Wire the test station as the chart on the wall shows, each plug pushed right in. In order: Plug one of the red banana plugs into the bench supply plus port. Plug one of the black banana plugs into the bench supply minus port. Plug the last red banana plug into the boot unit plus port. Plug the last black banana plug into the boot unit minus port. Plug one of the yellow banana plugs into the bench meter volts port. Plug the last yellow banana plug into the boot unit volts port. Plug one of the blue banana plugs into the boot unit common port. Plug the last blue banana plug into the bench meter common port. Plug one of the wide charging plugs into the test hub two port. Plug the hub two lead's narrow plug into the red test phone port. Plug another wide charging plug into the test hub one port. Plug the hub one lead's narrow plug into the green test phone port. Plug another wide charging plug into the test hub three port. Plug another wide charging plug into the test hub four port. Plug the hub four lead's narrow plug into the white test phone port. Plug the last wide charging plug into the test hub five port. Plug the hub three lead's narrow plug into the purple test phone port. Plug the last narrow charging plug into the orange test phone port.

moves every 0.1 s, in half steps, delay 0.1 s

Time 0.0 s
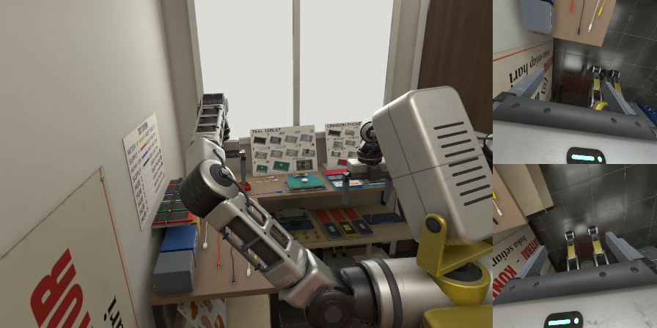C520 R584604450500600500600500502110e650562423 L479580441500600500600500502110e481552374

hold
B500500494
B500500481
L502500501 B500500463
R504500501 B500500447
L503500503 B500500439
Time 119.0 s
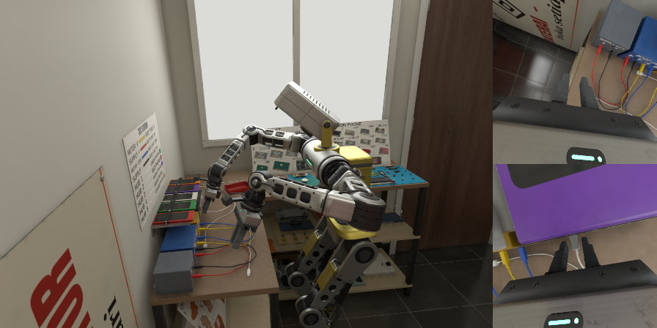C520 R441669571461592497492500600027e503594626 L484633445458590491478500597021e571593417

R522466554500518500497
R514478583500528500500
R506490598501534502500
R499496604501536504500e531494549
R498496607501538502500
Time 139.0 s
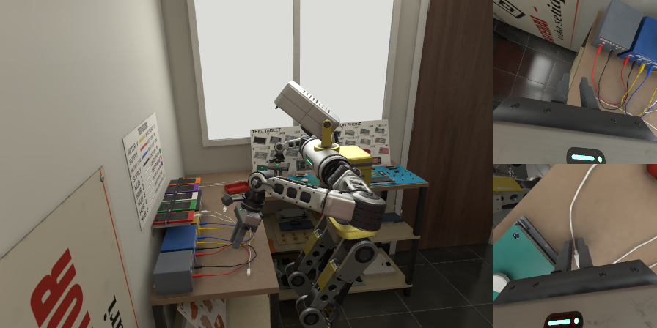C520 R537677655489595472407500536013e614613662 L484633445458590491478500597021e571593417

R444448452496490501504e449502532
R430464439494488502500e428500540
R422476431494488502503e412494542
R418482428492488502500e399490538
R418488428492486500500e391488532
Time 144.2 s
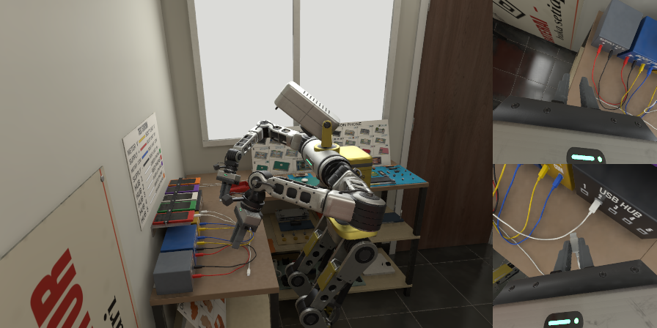C520 R463659577469587463423499564015e521593654 L484633445458590491478500597021e571593417

R492504479499536498500
R492508479500536500500
R491512478500536500500
R489516476500538500500
R487518477500538500500
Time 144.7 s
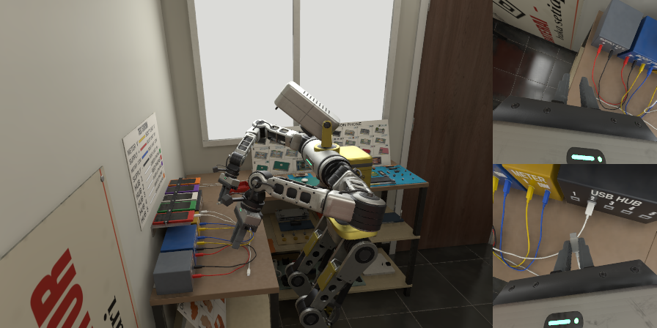C520 R461661571459588475448500585015e514591646 L484633445458590491478500597021e571593417

R487520479500536500500e471500457
R486522479500536500500
R479524479500536500500
R464526477500532500500
R448526480500526500500
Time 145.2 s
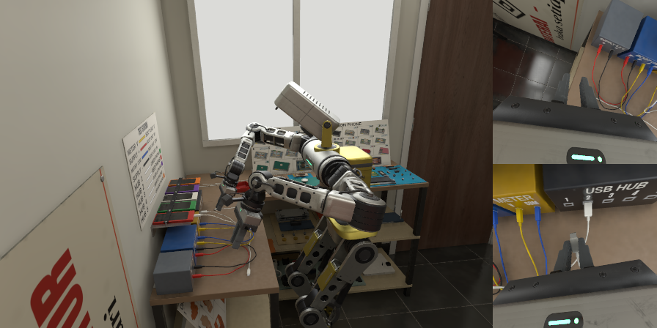C520 R457666565453588490480500598015e506593634 L484633445458590491478500597021e571594417

R446522487500516500500
R452514493
R472506498499500502500
hold
hold
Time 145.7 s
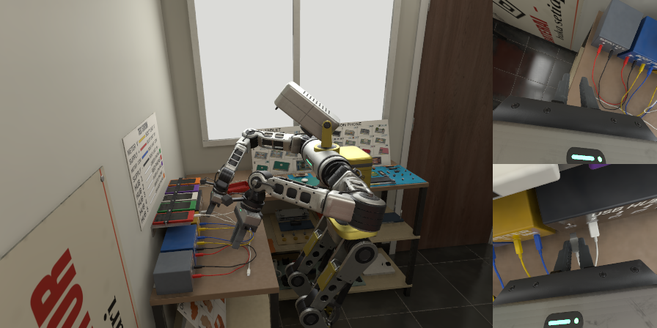C520 R445671561452588496492500600015e501598624 L484633445458590491478500597021e571593417

hold
R494502500e498494492
R487502498
R485500498
R487500500
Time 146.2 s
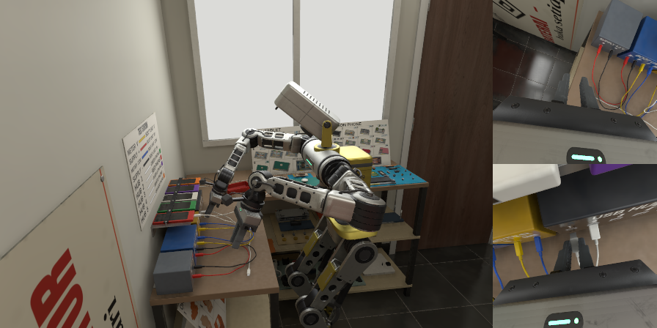C520 R444671561452588496492500600015e501597623 L484633445458590491478500597021e571593417

R485500498
R482500497
R477500499
R475500499
R477500500
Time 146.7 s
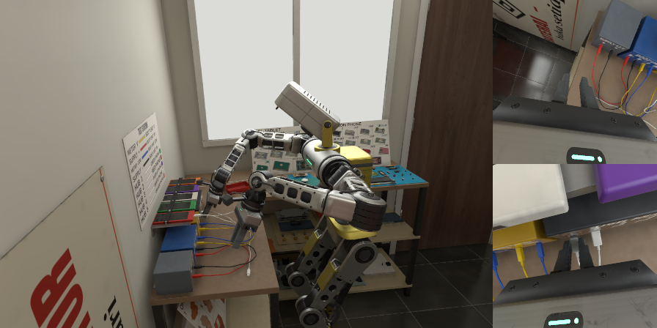C520 R441671561453588496492500600015e501598622 L484633445458590491478500597021e571593417

hold
R494500502
R501500502
R502500501
hold
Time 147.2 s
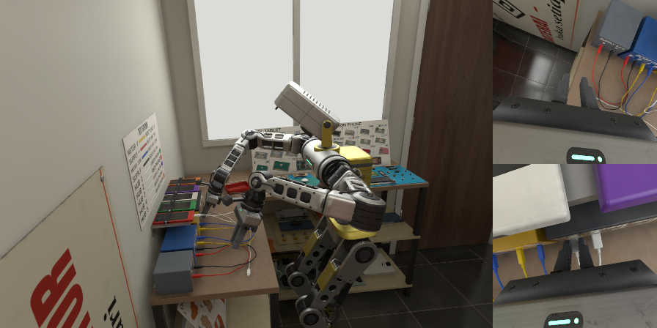C520 R440671561452588496492500600015e501598622 L484633445458590491478500597021e571593417

hold
R502500501502502499512
hold
hold
hold
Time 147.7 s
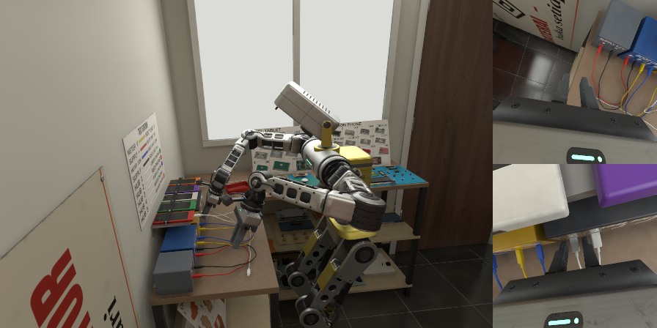C520 R441671561452588497493500600027e501598622 L484633445458590491478500597021e571593417

R506490500
R521472502
R537462514499506498500
R553466532499518496500e516470533
R561478551500528494497e520472540
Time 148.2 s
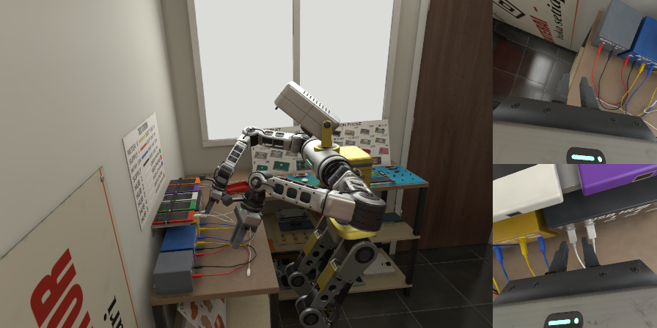C520 R447666563452588498496500600027e502595625 L484633445458590491478500597021e571593417

R562490561500534494500e521484544
R561496566500536494500e524490545
R561496567500536492500e526490545
R561496567498538492500e528492546
R561498567498538494500
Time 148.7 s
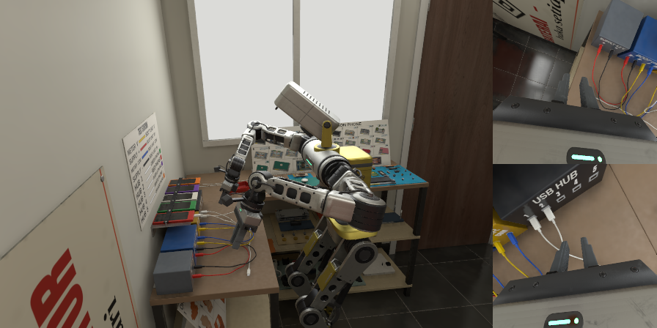C520 R463663580459591511527500596024e508590637 L484633445458590491478500597021e571593417

R563500567498538492497
R563500567498538492497
R563498567498538492500
R563498567498536494500
R563500565496536495500e549506548
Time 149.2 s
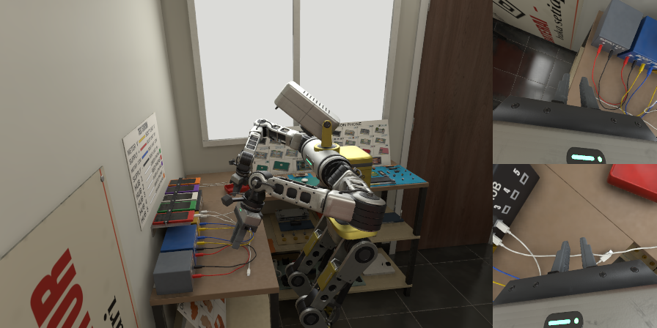C520 R480662598470593521558500581021e518591650 L484633445458590491478500597021e571593417

R563500565496538495500e556506550
R563498567496538495500e562514548
R563500565494536495500e571522550
R563500565494536495500e579524550
R563500565494538495500
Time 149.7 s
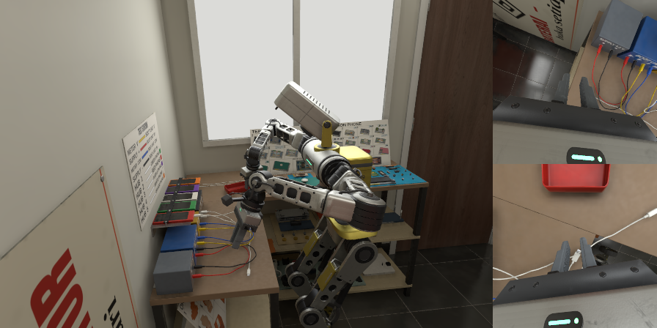C520 R497662615482595525582501557021e534594664 L484633445458590491478500597021e571593417

R563498565494538495500
R565498564494536495500
R565498564495536497500
R562500563495536497500
R562500561495536497500
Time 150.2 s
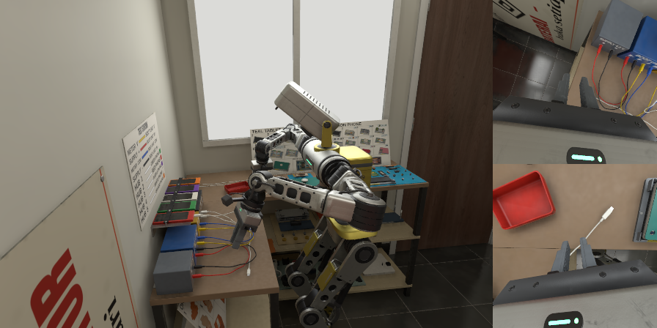C520 R514662633493597524597501526021e561605675 L484633445458590491478500597021e571593417

R559500558495538497500
R553504551496538499500
R541510540498536499500e566514489
R529514527498536501500e539494491
R517518514500538500500
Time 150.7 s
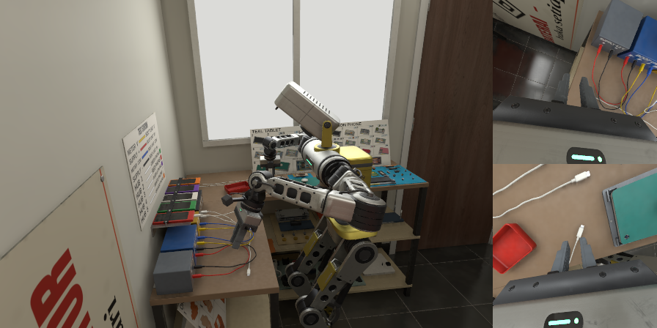C520 R527663646502598520600500492021e587615673 L484633445458590491478500597021e571593417

R508522506500538500500
R505526503500538500500
R504526499500536500500
R504524499500536500500
R502522499500532500500
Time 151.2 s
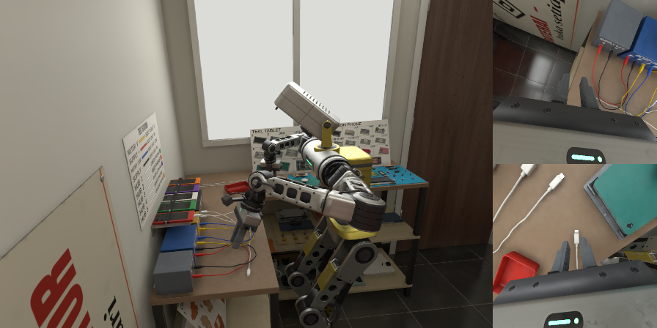C520 R530669647508598518591500458021e588614673 L484633445458590491478500597021e571594417

R501518498500524500500
R499510498500516500500
R500504500
hold
hold
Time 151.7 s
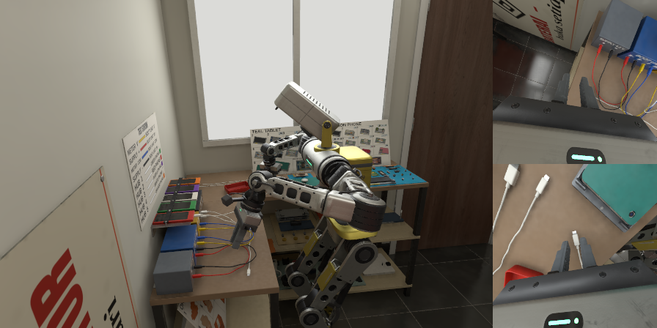C520 R530672647511598516583500444021e586613674 L484633445458590491478500597021e571594417

R502516499500500500500
R502534499e498500501
R502538499500502500500e496500501
R499532498e494502502
R500520500e496500501
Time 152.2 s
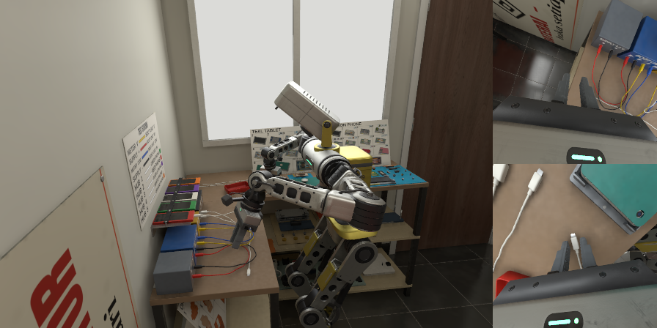C520 R530679647511598516582500443021e586613674 L484633445458590491478500597021e571593417

R500506500
hold
R500500500500500500479
R500500500
hold
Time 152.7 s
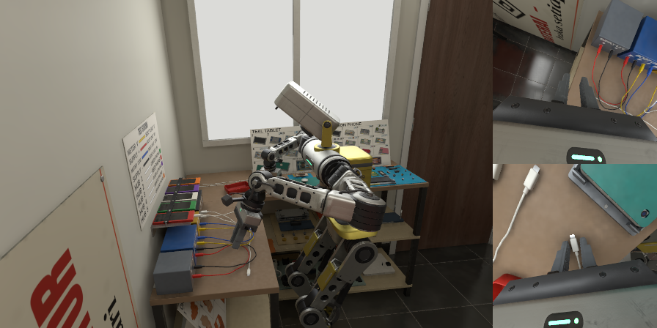C520 R530680647511598516582500443011e585613674 L484633445458590491478500597021e571593417

hold
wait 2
R500478500500496500500
R498458501500492500500
R498460501500480500500
R498472501500470500500
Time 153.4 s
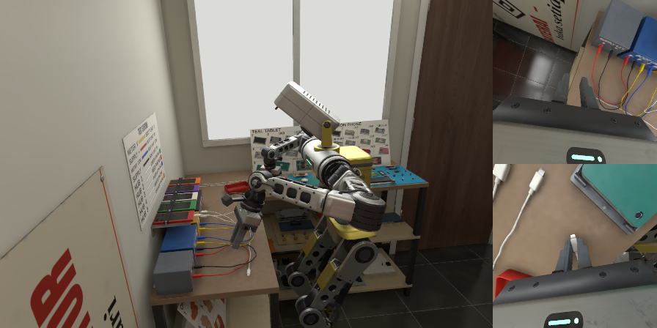C520 R530676647511598517584500445011e586613674 L484633445458590491478500597021e571593417

R499478502500464500500
R496478501500462500500e510504497
R496478501500464500500e512510497
R496476501500464500500
R490472495500464500500
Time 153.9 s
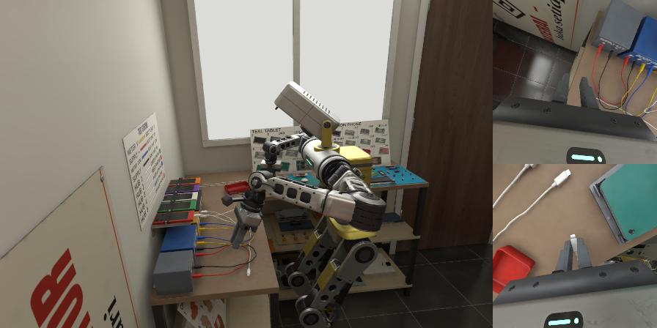C520 R529669647505598519597500474011e589614673 L484633445458590491478500597021e571593417

R480466487502464499500
R459452474502464499500
R443438461499466498500
R434434453499468498500
R432436447500470500500
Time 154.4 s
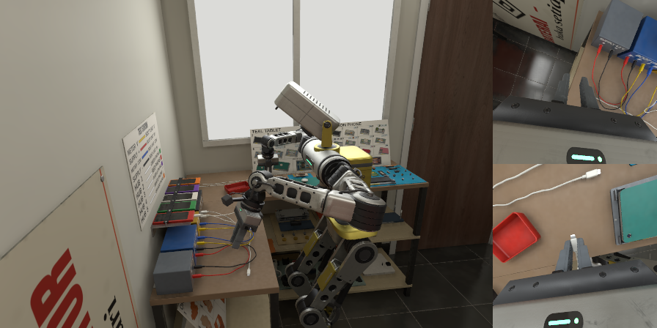C520 R521658642499598520600500507011e579611675 L484633445458590491478500597021e571593417

R433440442500468500500
R432444439498466501500
R432448432498466501500
R433452428500466500500e405448467
R436460425501464502500e413448459
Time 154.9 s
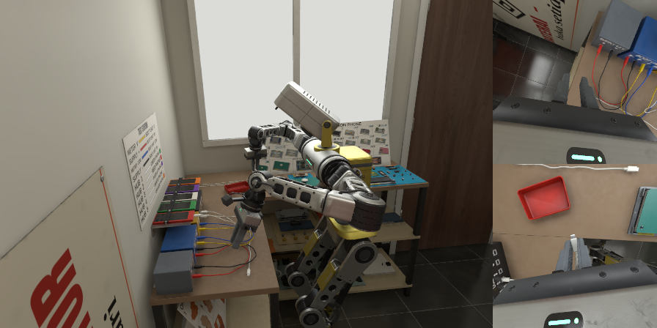C520 R503642626493598519593500537011e551599672 L484633445458590491478500597021e571593417

R438466422499462502500
R441474419498462501500
R444480414500464500500
R447486411500464500500
R451492410498464501500
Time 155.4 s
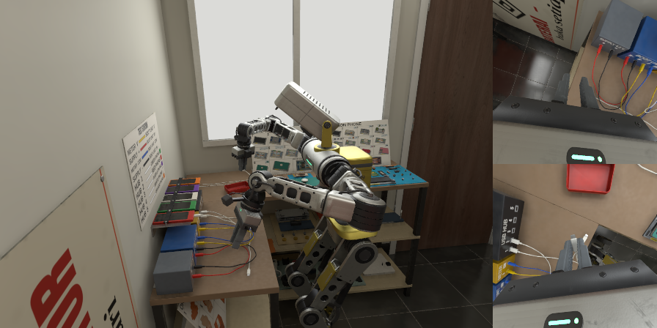C520 R487633604487598515575499566011e528588659 L484633445458590491478500597021e571594417

R455500409498462501500e442484436
R456506407501462502500e444486431
R459510404501464502500e447492426
R461516401498464501500e453496424
R461518401498462501500
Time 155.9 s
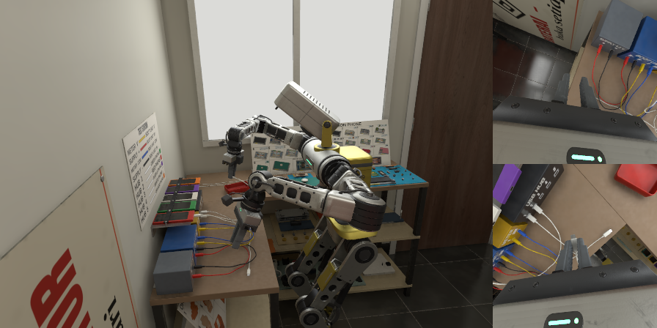C520 R475633579483598511548499587011e512583640 L484633445458590491478500597021e571593417

R463518401498462501500
R463520401498464501500
R463518401499464502500
R459518404499464502500
R457518410501466502500
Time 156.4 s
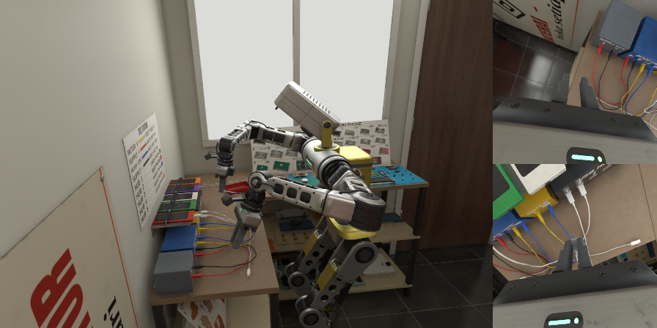C520 R465638552481598503516500599011e502586618 L484633445458590491478500597021e571593417

R446516424500472500500
R439514441498480501500e495512424
R440510466499488502500
R448506486
R468502497
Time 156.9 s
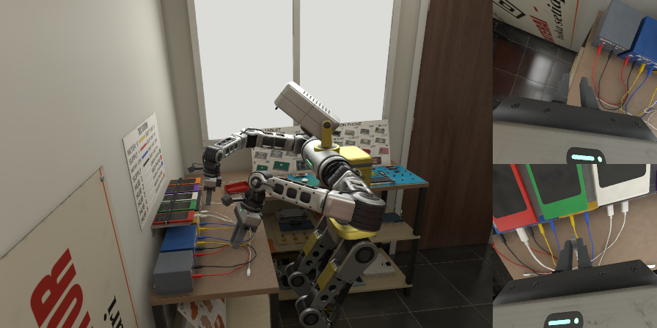C520 R451642534481598499493500600011e499590596 L484633445458590491478500597021e571593417

R488500501500500500500
hold
hold
R492500500
R485500500
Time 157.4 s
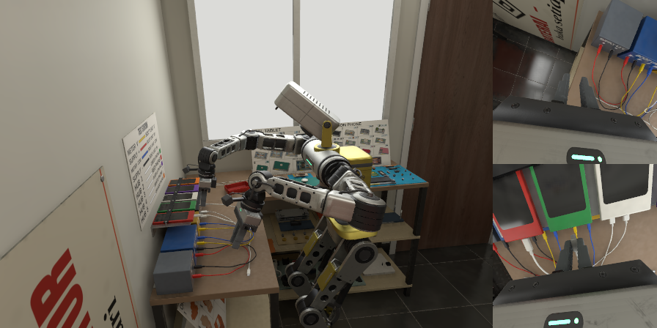C520 R447643533480598499493500600011e499591593 L484633445458590491478500597021e571593417

R485500500
R487500500
R485500498
R483500499
R479498500499500502500
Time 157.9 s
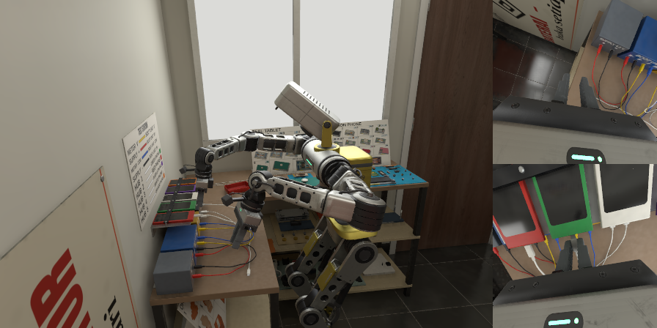C520 R444643533481598499492500600011e499592590 L484633445458590491478500597021e571593417

R475498499
hold
R485498500
R494498500
R501498502
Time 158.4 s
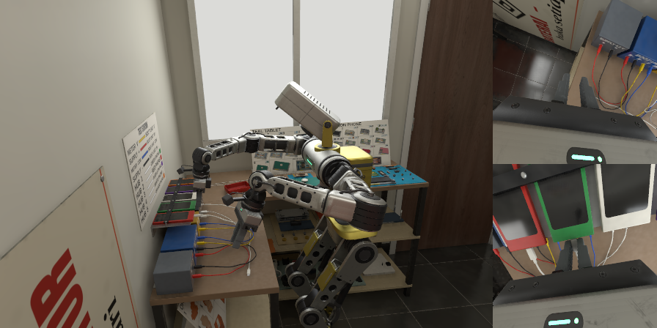C520 R442643533482598499492500600011e500593587 L484632445458590491478500597021e571593417

R502498501
hold
hold
R502498501500500500512
hold
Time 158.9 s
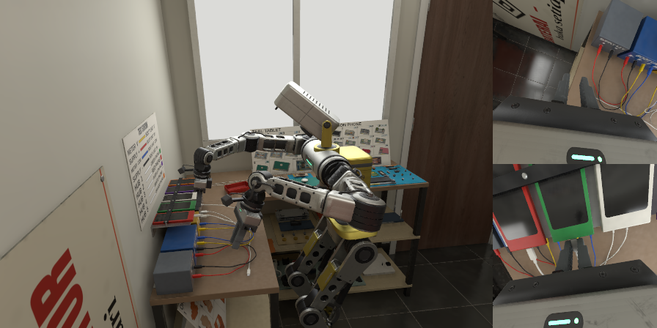C520 R442643533480598498492500600011e499593590 L484633445458590491478500597021e571593417

hold
hold
R502498499
R513482500
R523466508
R518460534501500504500
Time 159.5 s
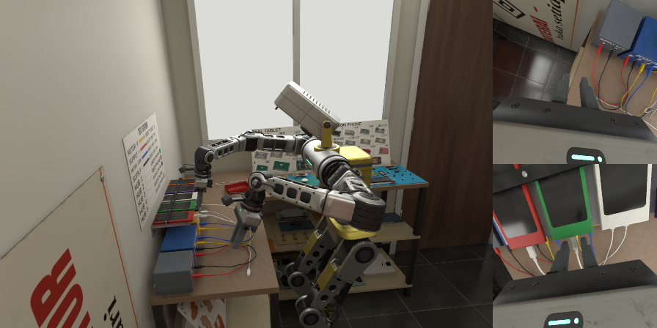C520 R444641533480598498492500600023e499592591 L484633445458590491478500597021e571593417

R502464564500500508500e503472574
R484472588499500511500e507476590
R476482597498500513500
R471488600500500513500
R471490600500500515503
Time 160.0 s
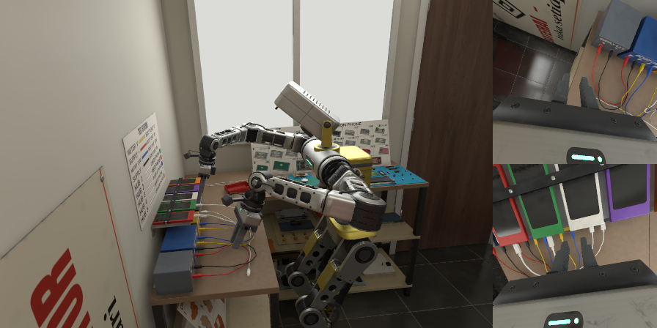C520 R443633550472596497492500600023e500586611 L484633445458590491478500597021e571593417

R471492600500500515500
R472494602500500513500e527504578
R470494603498502513500e530504573
R469494601498502515500e530508568
R471496600500500515500e531512562
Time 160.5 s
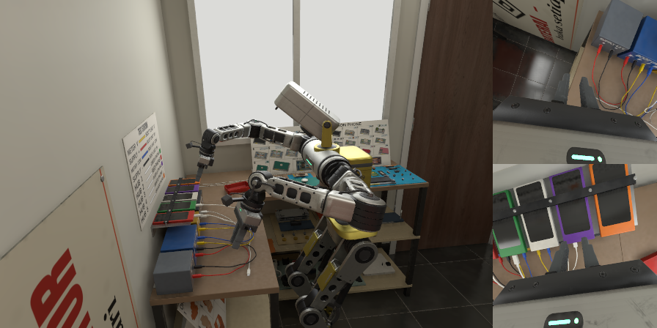C520 R435631578459591497493500600026e506587632 L484633445458590491478500597021e571593417

R471498600500500515500e534514559
R471500600500500515500e535516554
R471500600500500513500e533520549
R470502603498500513500e531516543
R469506601498500515500
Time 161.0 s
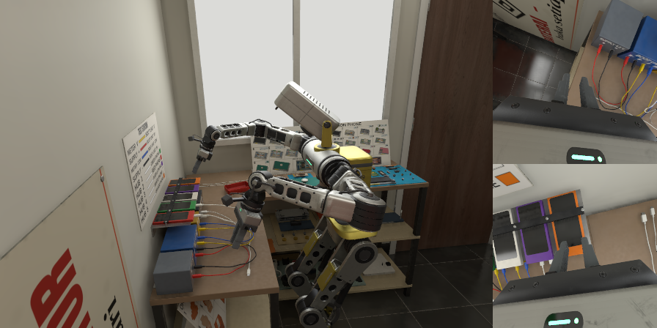C520 R427630605448585496492500600026e515591647 L484633445458590491478500597021e571593417

R471510600500500515500
R471514600500500515500
R470518598498502515500
R472526598498502515500
R473536593500500515500
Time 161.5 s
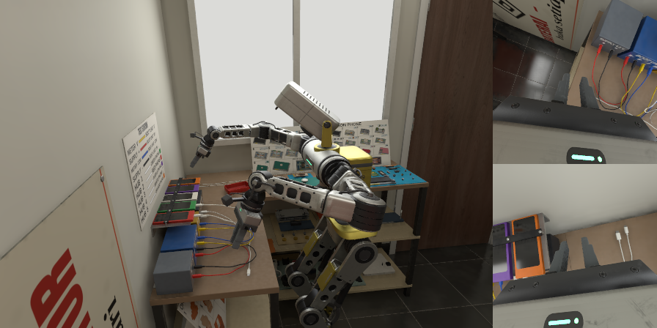C520 R419633632437577495493500600026e522597656 L484633445458590491478500597021e571593417

R475544591500500513500
R476556582500500513500e503526503
R478566575499500511500
R480574568499500511500
R483578561501502510500
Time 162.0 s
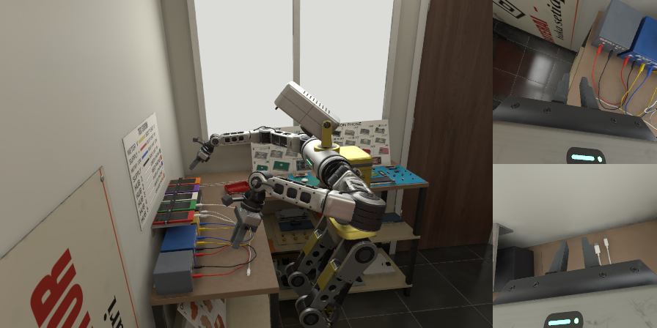C520 R412646655429570494493500600026e524605658 L484633445458590491478500597021e571593417

R485582550500502508500
R487580535500500506500
R494570521
R498556509
R499530502
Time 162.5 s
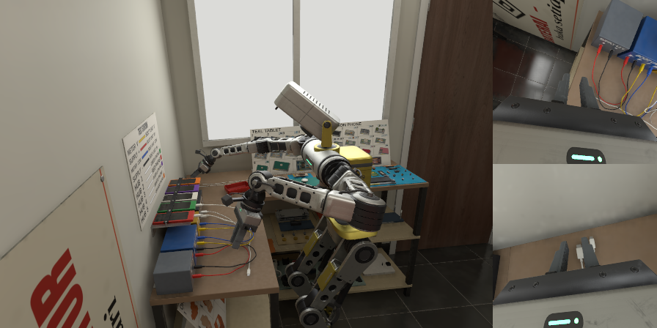C520 R409667667424565494493500600026e519618652 L484633445458590491478500597021e571593417

hold
R499500498
hold
R500502500
R502516499
